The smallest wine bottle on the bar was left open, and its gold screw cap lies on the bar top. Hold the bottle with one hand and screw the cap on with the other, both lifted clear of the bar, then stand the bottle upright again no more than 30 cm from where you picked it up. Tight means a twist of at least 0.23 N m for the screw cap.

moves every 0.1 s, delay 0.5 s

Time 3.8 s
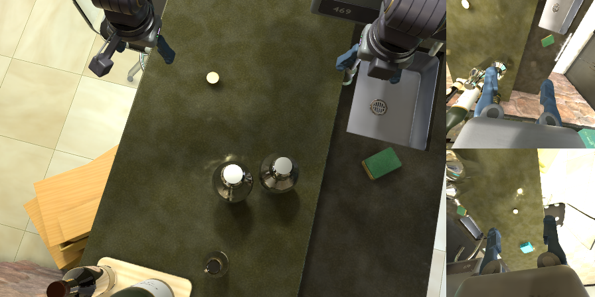C577 R463667327500600500403500525072e518610347 L556661316500600500597500475072e614608330

hold
B499497502
B497490507
B495481515
B492471523
B489462529
B487454535
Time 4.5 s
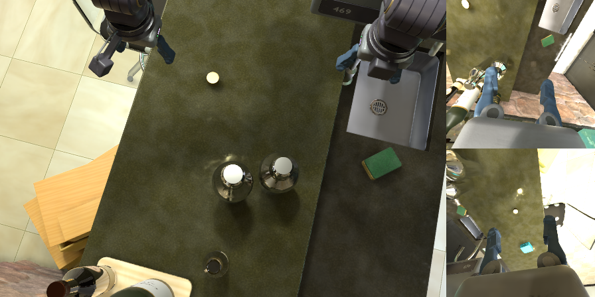C577 R463667327500600500403500525072e517610348 L556661316500600500597500475072e613608330

B486448540
B485443544
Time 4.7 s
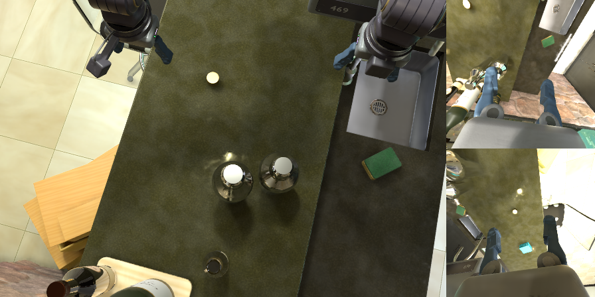C577 R460667327500600500403500523072e515610348 L553661317500600500597500477072e611608333

B485439547
B484436550
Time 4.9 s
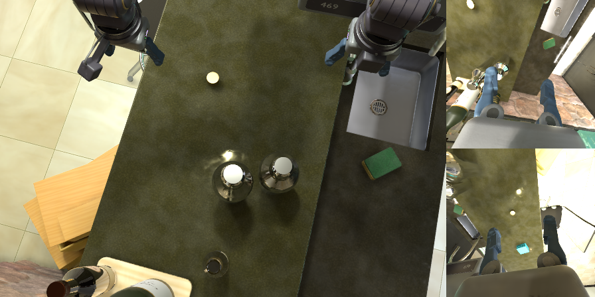C577 R455667326500600500402500519072e509610349 L549661320500600500598500481072e606608338

B483435550
B483435550
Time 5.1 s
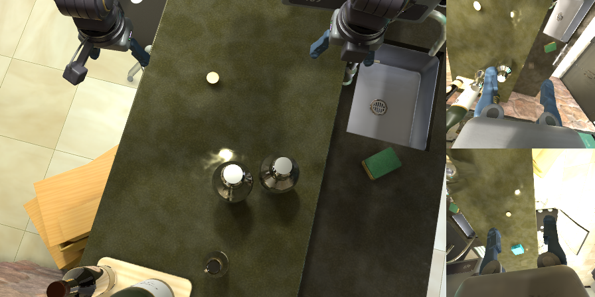C577 R448667324500600500401500513072e500610351 L542661324500600500599500487072e597608346

B484437548
B485441546
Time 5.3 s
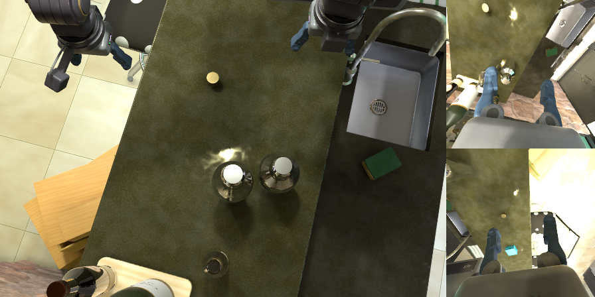C577 R440667322500600500400500506072e490610352 L534661328500600500600500494072e587608354

B486446542
B488452537
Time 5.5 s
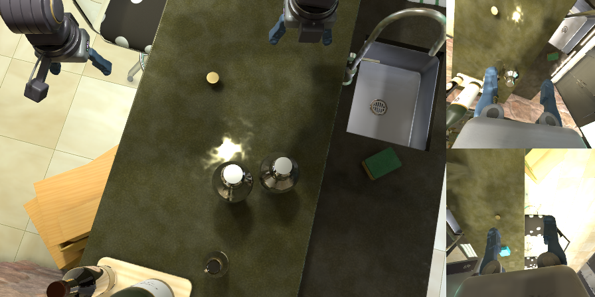C577 R432667318500600500400500498072e479610352 L524661332500600500600500502072e576608362

B489459531
B491467525
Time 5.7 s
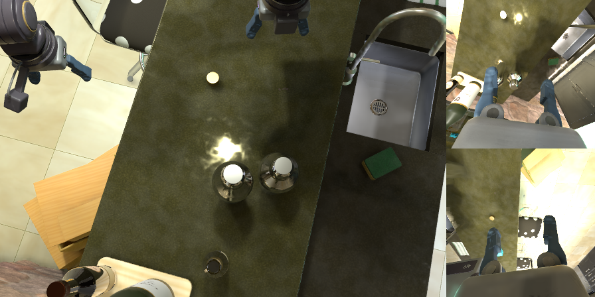C577 R422667313500600500401500489072e468610352 L512661336500600500599500511072e564608369

B493476519
B496486512
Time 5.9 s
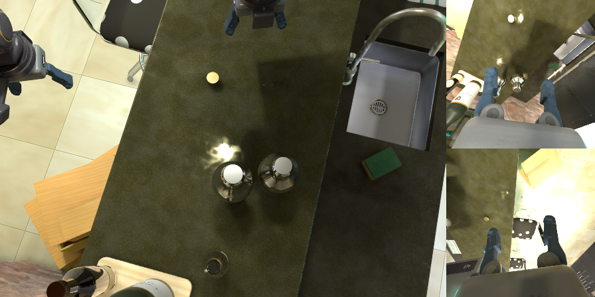C577 R417667310500600500401500484072e459610351 L506661337500600500599500516072e553608374

hold
hold
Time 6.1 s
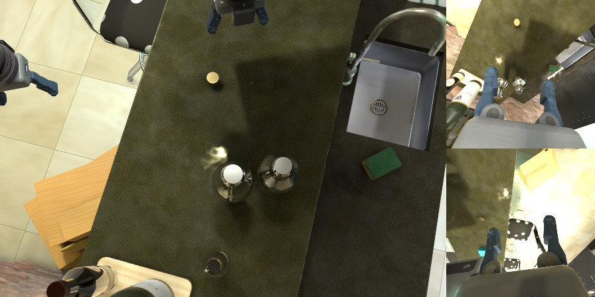C577 R411667306500600500402500478072e451610349 L498661338500600500598500522072e545608377

hold
hold
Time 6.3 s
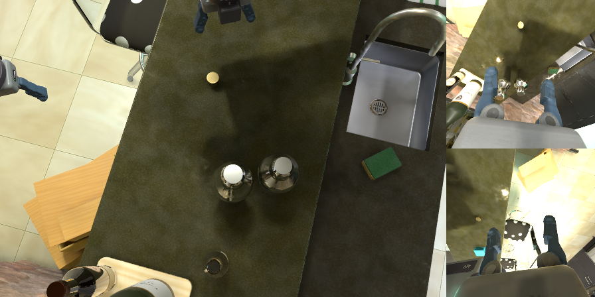C577 R409667304500600500403500476072e447610348 L496661339500600500597500524072e540608379

hold
R504505495498499499500 L500507501500498500500
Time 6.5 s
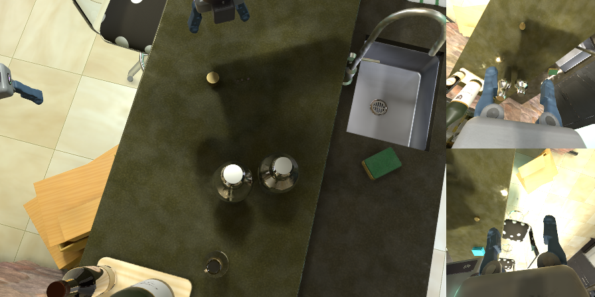C577 R408667304500600500403500475072e446610348 L495661339500600500597500525072e538608379

R508510488495499499500 L499515502500495500500
R516520478490498498500 L499530504500490500500
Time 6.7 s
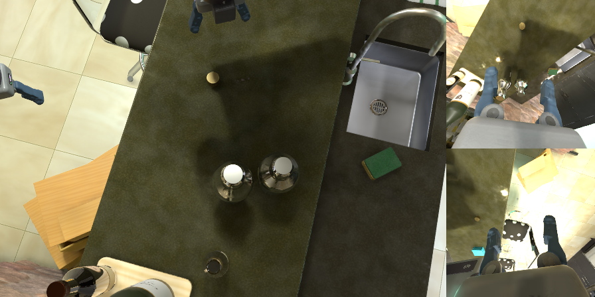C577 R408667304500600500403500475072e446610348 L495661339500600500597500525072e539608379

R524528469486496496500 L498542505500486500500
R530534463483495495500 L498551507500483500500
R534537461481495494500 L497555508500482501500
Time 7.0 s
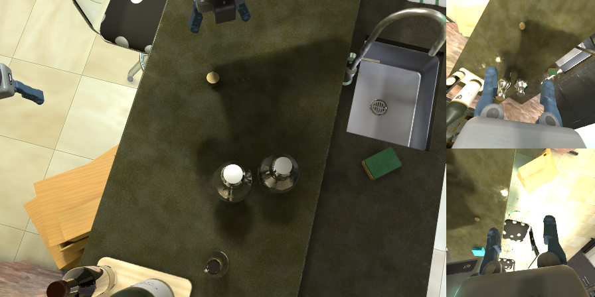C577 R409668303500600499403500474072e447610348 L495663339500600500597500526072e539608379

R536538461480495494500 L497556509500481501500
R537539461480495494500 L497556509500480501500
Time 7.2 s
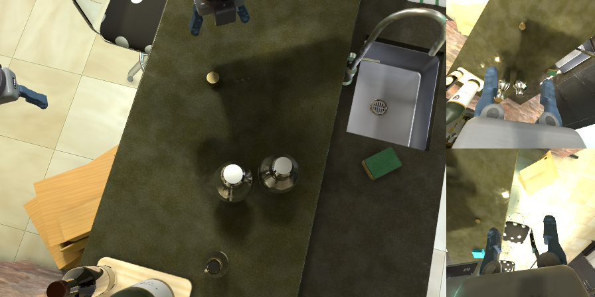C577 R411670300501600495403500474072e448611347 L495666339501600500595499530072e541609376

R538539462480495493500 L497556509500480500500
R540539464480495493500 L497555509500480500500
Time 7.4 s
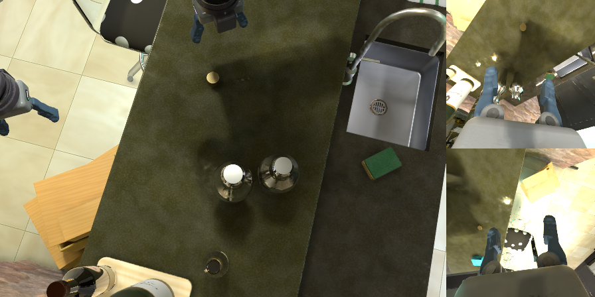C577 R416676294504599486404500471072e452613344 L495675340501600500592499539072e544613370

R541539465480495493500e502512487 L497554509500480500500
R542538467481495493500e497511487 L497552509500479501500
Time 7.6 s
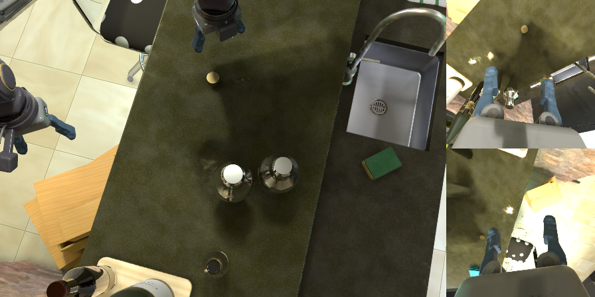C577 R422683287509596475405500468072e455615342 L494685342501600500587499549072e546617364

R543537468481495492500 L496551509500479501500
R545537469481494492500 L496549510500480500500
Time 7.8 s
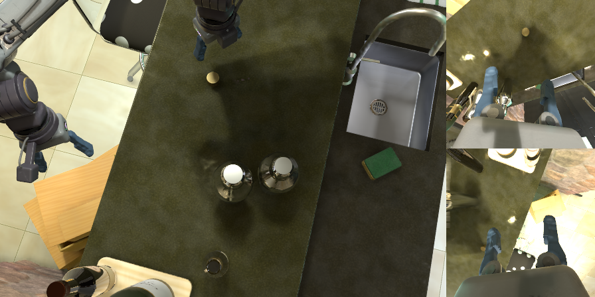C577 R428689280513593465406500465072e457618339 L494695343501600500580499560072e546622359

R545537471481495491500 L497548510500480500500
R546537472481495491500 L497547509500480500500
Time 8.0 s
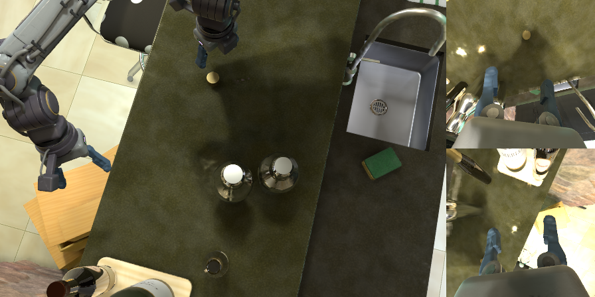C577 R437698273520586453408500462072e459621337 L493706345501600500570499571072e545627355

R547537474482495491500 L497546509500480500500
R548537475482495491500 L496545509500480500500e488536488
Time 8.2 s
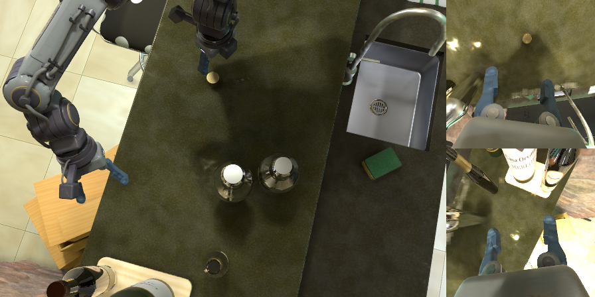C577 R445705267525579445409500459072e458623334 L492715346500600500561499579072e543632351

R548537476482495490500 L496543509500480501500e488535491
R549537478483495490500 L496541509499480501500e489533493
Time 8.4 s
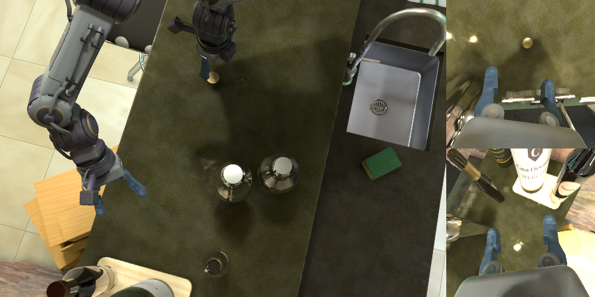C577 R452711262531572437410500456072e459628330 L492724348501600500551499586072e540637348

R547535480484496491500 L496539509499481500500e488533495
R543531483486496491500 L496535508500483500500e491533496
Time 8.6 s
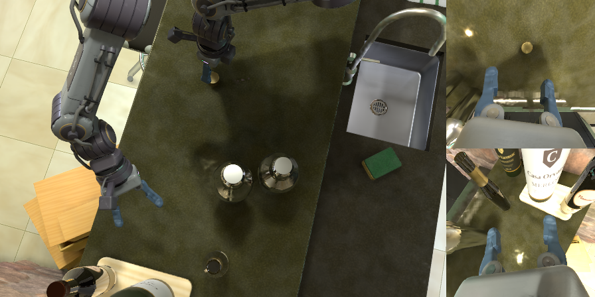C577 R458716258535565433411500454072e460634326 L491730349501600501543499590072e538643346

R532523488489497493500 L497526506500486500500e496530497
R521515492492498495500 L498517504500491500500e499522498
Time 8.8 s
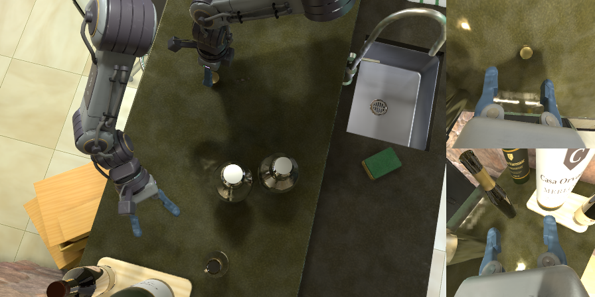C577 R469724253542554427413500450072e461642322 L490740351500600501529499596072e536649344

R511508496 Le503517498
R505503498 L500503501500498500500
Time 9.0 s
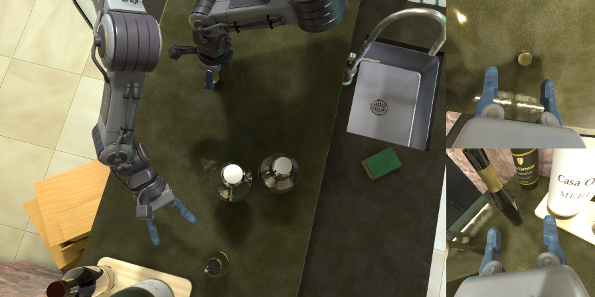C577 R475729250546547424414500448072e461650320 L490745352500600500520499598072e534655343

R502501499 L500501500
Le503507499
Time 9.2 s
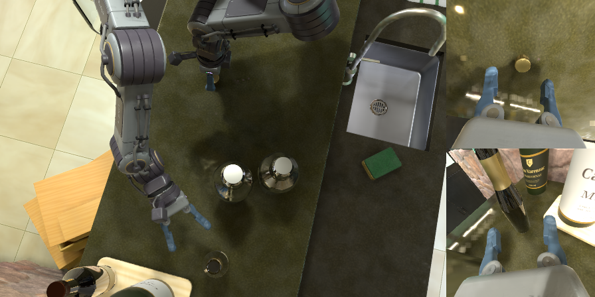C577 R481734248549539422415500447072e462657318 L489750353501600501511499599072e532661342

hold
hold
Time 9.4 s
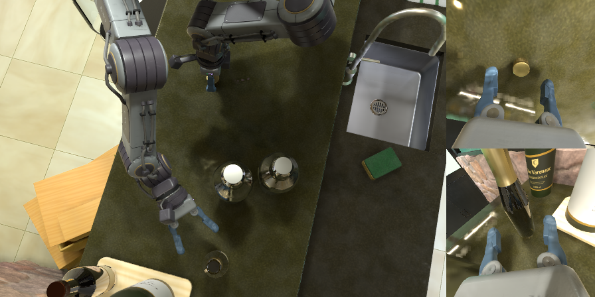C577 R484735247551535421416500446072e462660318 L489752354501600501507499600072e533664342

hold
hold
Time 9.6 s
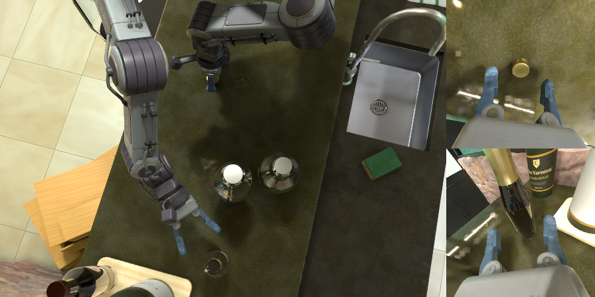C577 R484735247551535421416500446072e462661318 L489752354500600501506499600072e533665342

R504502494 L499505500500500500476
R508504487 L499510500
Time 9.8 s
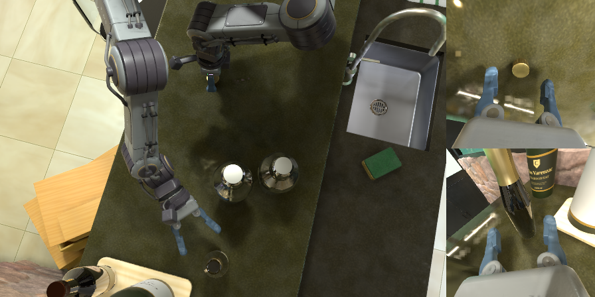C577 R484735247551535421416500446072e462661318 L489752354500600501506499600072e534666342

R514508478 L499516500e499516501
R517510472 L500519500e501524501
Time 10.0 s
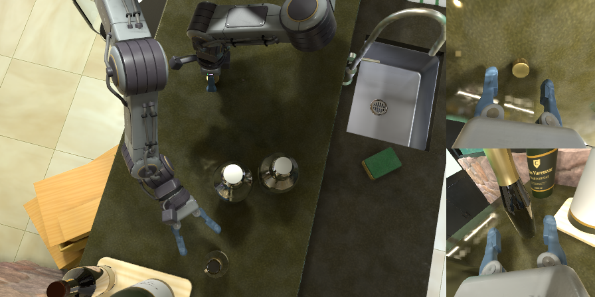C577 R484736247551535421416500446072e462661318 L489752354500600501506499600072e534667342

R518511471 L500519500
R517510473 L500516500
R513507480 L500512500
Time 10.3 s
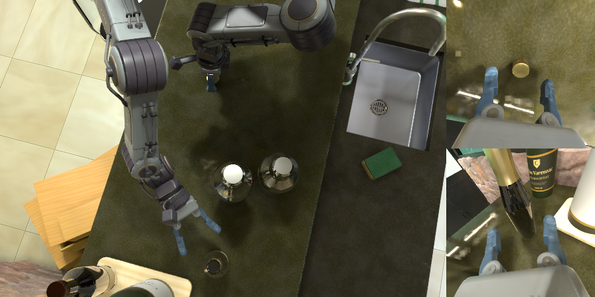C577 R486736245551535421416500446072e461662317 L489754354500600501506499600068e533667342

R508505486 L500508501e502511501
hold
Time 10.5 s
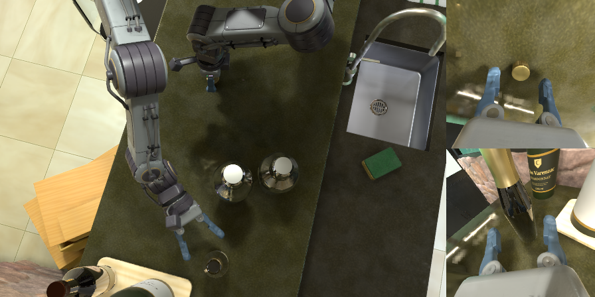C577 R488737242551535421416500446072e460666317 L488756354500600501506499600057e533671342

hold
hold
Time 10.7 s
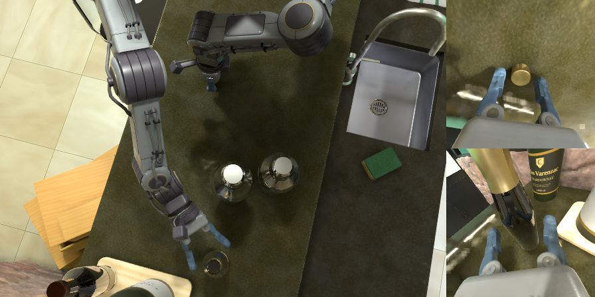C577 R492740236551535421416500446072e459672317 L488760354501600501506499600048e533674342

R500500500500500500460 L500500500500500500460
R500500500500500500460 L500500500500500500460
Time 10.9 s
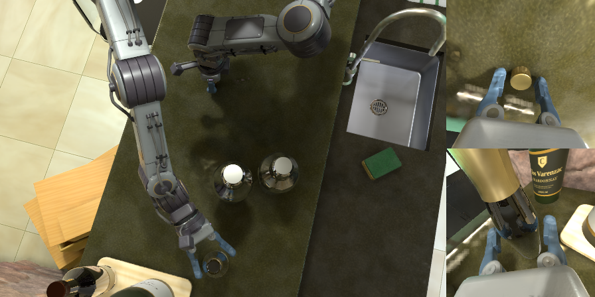C577 R493741233551535421416500446072e459676317 L488761354500600501506499600048e533676342

R500500500500500500460 L500500500500500500460
R500500500500500500460 L500500500500500500460
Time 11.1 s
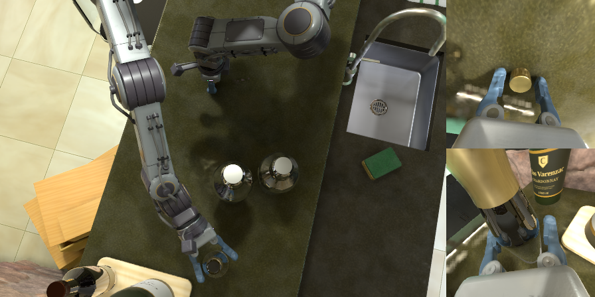C577 R494741232551535421416500446072e458677317 L488762354500600501506499600048e534677342

R500500500500500500460 L500500500500500500461
R500500500500500500490
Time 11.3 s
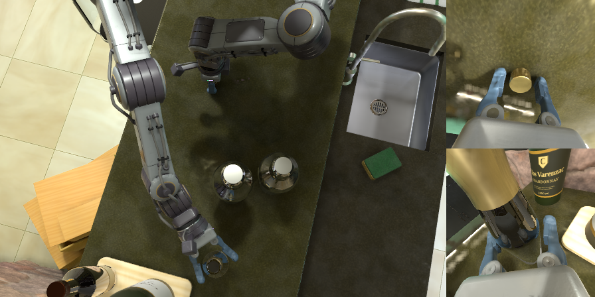C577 R494741232551535421416500446072e458677317 L488762354500600501506499600048e534677342

R500500500500500500490
R500500500500500500490
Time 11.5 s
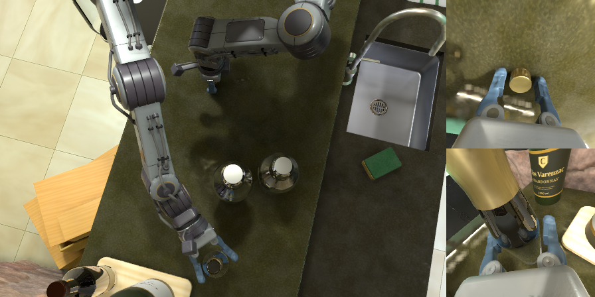C577 R494741232551535421416500446064e458677317 L488762354500600501506499600039e534677342

hold
hold
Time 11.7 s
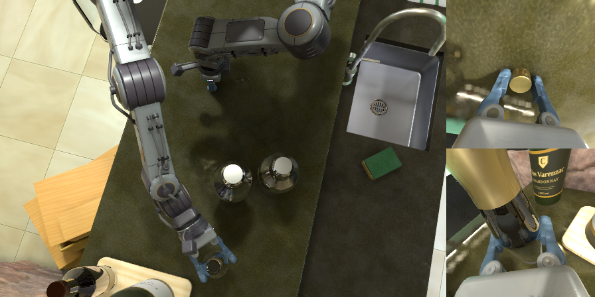C577 R494741232551535421416500446059e458677317 L488762354500600501506499600032e534677342

hold
hold
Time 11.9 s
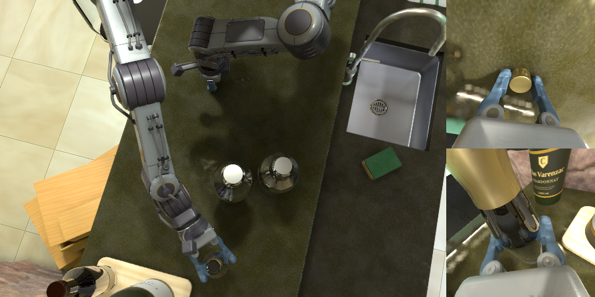C577 R494741232551535421416500446059e458677317 L488762354500600501506499600032e534677342

R498498502 L500495500500498500500
R494495506500501500500 L500488500500495500500
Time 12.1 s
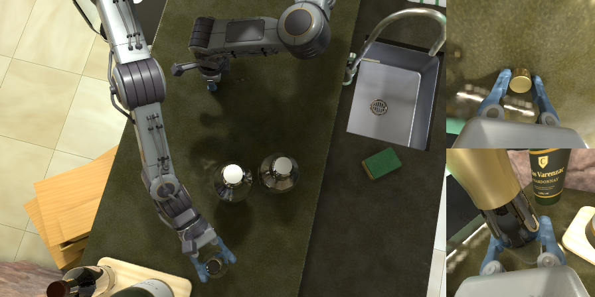C577 R494741232551535421416500446059e458677317 L488762354500600501506499600032e534677342

R488491512 L500476499500490500500
R482487518500502500500 L501465498500485500500
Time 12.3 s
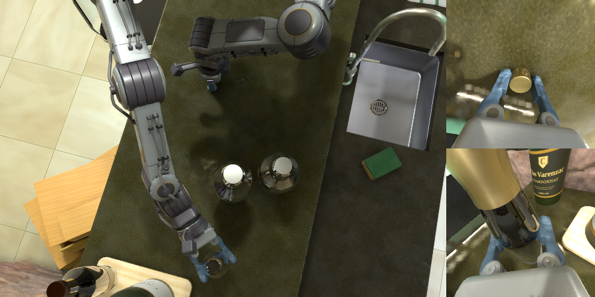C577 R494741232551535421416500446059e458677317 L488762354500600501506499600032e534677342

R475484527500503500500 L502455496500482500500e507465496
R469484536500503500500 L504449496500481500500e507451499
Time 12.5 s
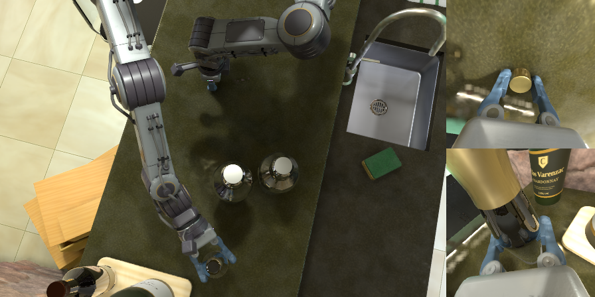C577 R494741232551535421416500446059e458677317 L488762354500600501506499600032e534677342

R467485543499503500500 L506445495500480500500e509445502
R467488547499504500500 L508444494500480499500e513445505
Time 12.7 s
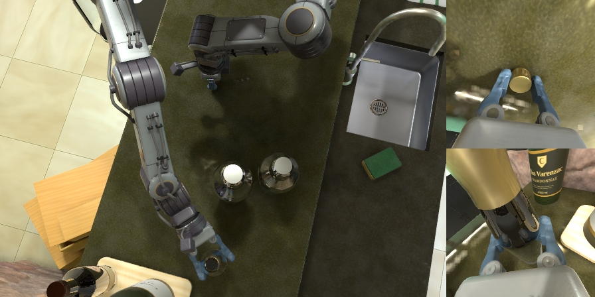C577 R492740234550535421415500447059e459674317 L488758354500600501501499600032e535675342

R470490550500504500500 L510444493500480499500e514445510
R475492553500504500500 L512446491501480499500e519451512
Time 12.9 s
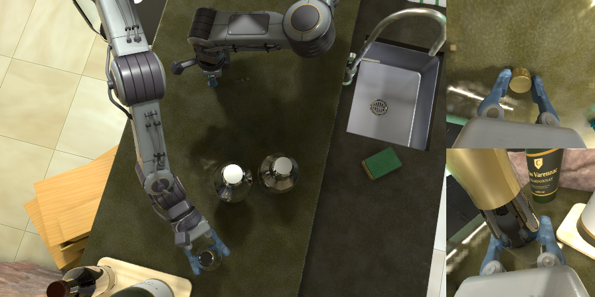C577 R488738238549535420415500448059e460667317 L489751354500600501491499600032e536670341

R483493555500505500500e517491509 L514447490501479500500e522454515
R491494557499505500500e520495511 L516449489501479500500e524458517
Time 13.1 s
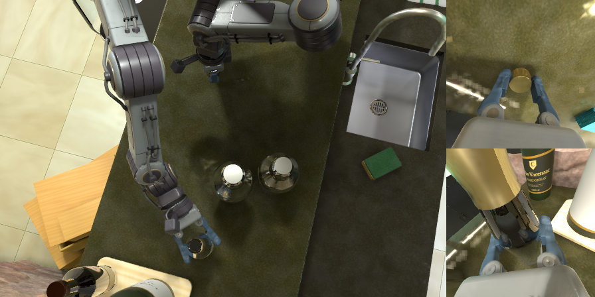C577 R482736246547535419414500449059e461660317 L490742353499600500479500598032e538661341

R502494556499505500500 L518451488500480500500
R511496555499505500500 L520454487500480499500e526466520
